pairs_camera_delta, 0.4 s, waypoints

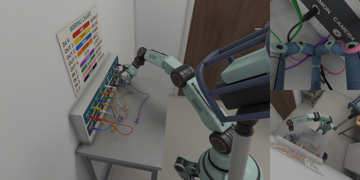R -90 -55 1254, -60 73 32, -19 -52 83, 2, tips 0 -9 132, 8 4 128, -7 7 133. Base. Camera 829, -2 -77 -64

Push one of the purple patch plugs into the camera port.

position x=+0 y=-8 z=+1 rotation rx=-0.2 ry=+0.1 rz=+0.5 grip=-2 thumb thumb_x=+0 thumb_y=+5 thumb_z=-3 index index_x=+0 index_y=+1 index_z=+1 middle middle_x=+7 middle_y=-7 middle_z=-5 | base forward=+0 left=+0 turn_left=+0.0
